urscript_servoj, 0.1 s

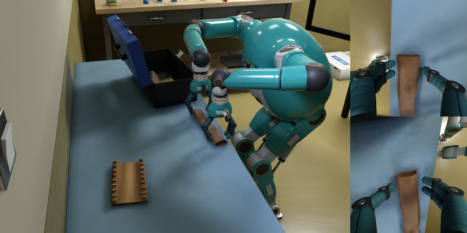R joints 132 11 -83 67 102 -86 -98, 452 181 32, -1 0 -100, -100 -3 1, 56, tips 0 -37 145, 12 36 147, -12 36 147. L joints 106 104 -77 115 -78 82 38, 444 384 32, -2 -1 -100, 100 3 -2, 57, tips 0 37 145, 12 -36 147, -12 -36 147. Torso joints 336. Base. Camera 879 1451 788, -21 -84 -51, -97 25 0
servoj([2.3064, 0.2004, -1.4441, 1.1780, 1.7804, -1.4939, -1.7145]) # right
rq_move(141) # right
set_thumb([0.000, -0.037, 0.145]) # right
set_index([0.012, 0.036, 0.147]) # right
set_middle([-0.012, 0.036, 0.147]) # right
servoj([1.8564, 1.8121, -1.3515, 2.0085, -1.3626, 1.4238, 0.6581]) # left
rq_move(141) # left
set_thumb([0.000, 0.037, 0.145]) # left
set_index([0.012, -0.036, 0.147]) # left
set_middle([-0.012, -0.036, 0.147]) # left
set_torso([0.336])
set_base([0.000, 0.000, 0.0000])

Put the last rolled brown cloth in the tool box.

servoj([2.2899, 0.1957, -1.4512, 1.1809, 1.7661, -1.4815, -1.7111]) # right
rq_move(140) # right
set_thumb([0.000, -0.038, 0.145]) # right
set_index([0.012, 0.037, 0.147]) # right
set_middle([-0.012, 0.037, 0.147]) # right
servoj([1.8364, 1.8073, -1.3598, 2.0123, -1.3779, 1.3973, 0.6618]) # left
rq_move(140) # left
set_index([0.012, -0.037, 0.147]) # left
